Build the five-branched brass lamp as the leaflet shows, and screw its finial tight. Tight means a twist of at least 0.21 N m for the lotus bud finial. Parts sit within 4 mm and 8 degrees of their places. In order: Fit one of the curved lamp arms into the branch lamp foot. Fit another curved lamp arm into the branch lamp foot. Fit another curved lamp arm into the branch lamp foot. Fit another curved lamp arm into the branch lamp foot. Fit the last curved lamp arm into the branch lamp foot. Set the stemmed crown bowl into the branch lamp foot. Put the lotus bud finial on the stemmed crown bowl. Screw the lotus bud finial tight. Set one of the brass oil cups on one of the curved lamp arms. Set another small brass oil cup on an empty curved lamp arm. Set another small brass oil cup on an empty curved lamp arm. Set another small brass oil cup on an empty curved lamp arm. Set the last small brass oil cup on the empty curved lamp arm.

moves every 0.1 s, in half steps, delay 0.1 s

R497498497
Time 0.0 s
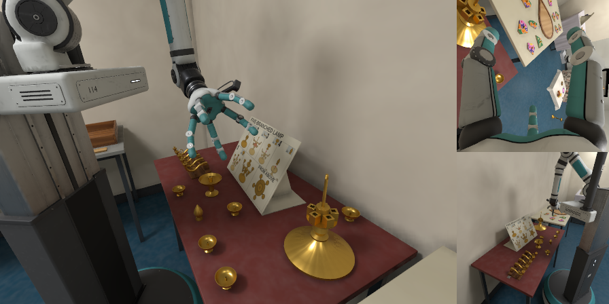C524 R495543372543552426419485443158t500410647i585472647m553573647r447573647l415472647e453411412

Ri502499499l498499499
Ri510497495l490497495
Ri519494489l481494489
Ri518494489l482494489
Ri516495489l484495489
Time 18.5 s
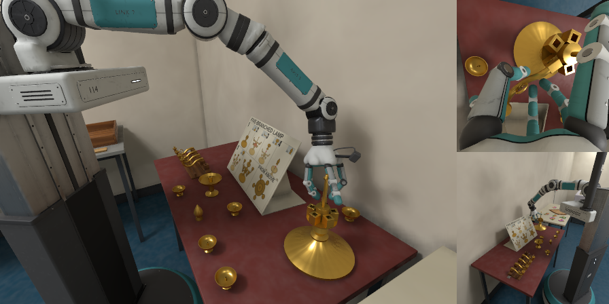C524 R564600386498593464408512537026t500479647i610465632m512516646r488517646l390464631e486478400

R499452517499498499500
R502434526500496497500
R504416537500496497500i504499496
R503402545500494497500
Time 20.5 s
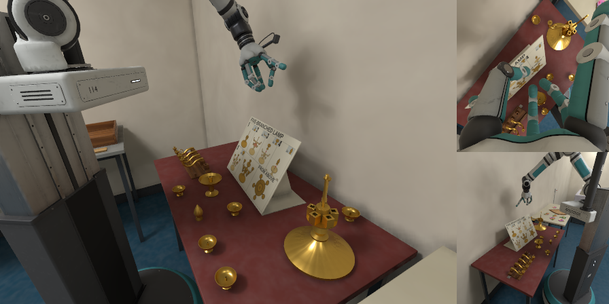C524 R528527455538588470410528467026t500479647i611464631m512516646r488517646l389464631e442407424

R410534576487442495500
R409542572490446498500
R409550566490448501500
R411556562491450502500
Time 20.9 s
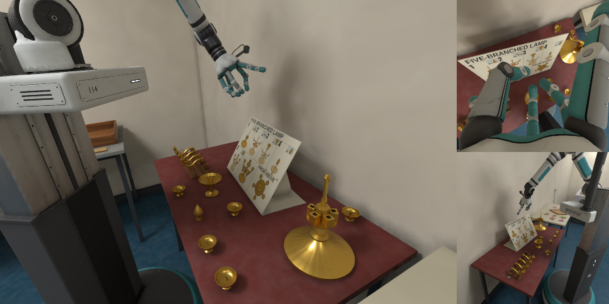C524 R509533473553583481434526429026t500479647i611464631m512516646r488517646l389464631e432406431

R412562558490452504500
R412564552490454504500
R411568548491454505500
R411570545491456508500
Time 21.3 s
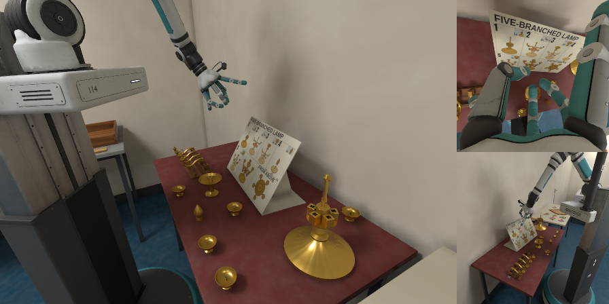C524 R490547487555583494464518408026t500479647i611464631m512516646r488517646l389464631e427410441

R413574541491458508500
R415576537491458508500
R415578531491460508500
R415580528491460511500
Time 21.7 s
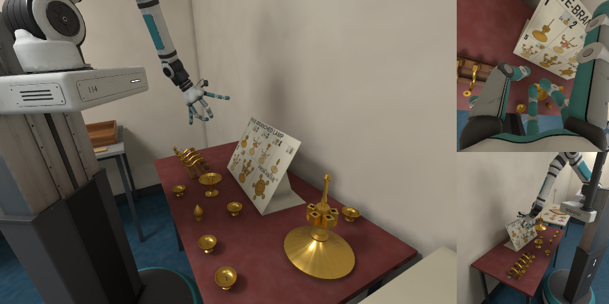C524 R471564497551586505496509400026t500479647i611464631m512516646r488517646l389464631e423418452

R417584524491462511500
R421588520492464510500
R426592516492468510500
R436592512491472508500
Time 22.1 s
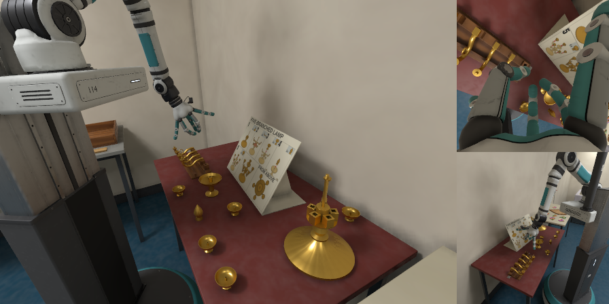C524 R453583504542590512524502403026t500479647i611464631m512516646r488517646l389464631e417430463

R450588507493480507500
R464584502494486505500
R482574501496492504500
R494564500497496503500
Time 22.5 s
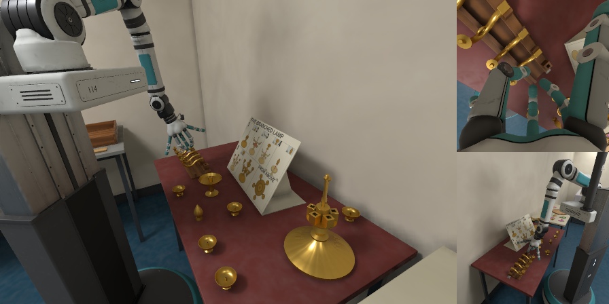C524 R441603506536593513539497408026t500479647i611464631m512516646r488517646l389464631e414446472

R504552502
R508540500
R507522499501500501500
hold
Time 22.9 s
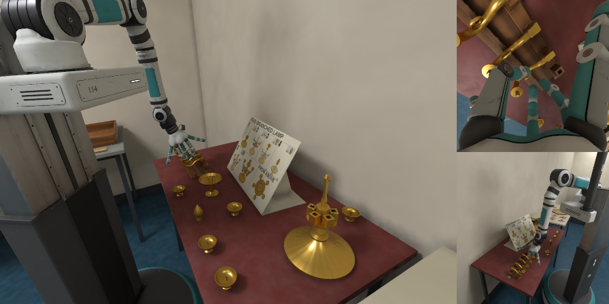C524 R441615507535593512541496409026t500479647i611464631m512516646r488517646l389464631e415458475

R501498499
hold
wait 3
R503498497
hold
